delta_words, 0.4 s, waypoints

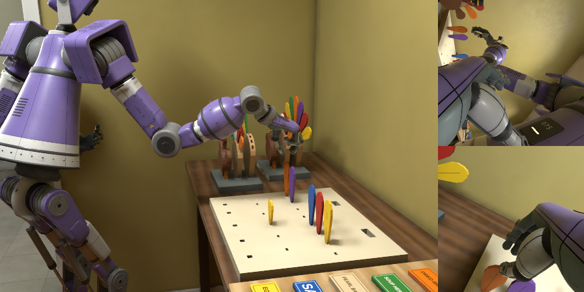R 208 401 1388, 9 98 19, 98 -12 15, 19, tips 15 30 124, 24 64 125, 7 64 126, -10 40 66. L -492 347 1540, 3 -70 -72, -100 -5 0, 96, tips 15 12 123, 21 -106 124, 4 -106 125, -13 -107 122. Base. Camera 583, -1 27 96, 100 3 0

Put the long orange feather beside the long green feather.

R down 32 near 1 close 1t500500500i500500500m500500500r500500500 L right 0 B500500500
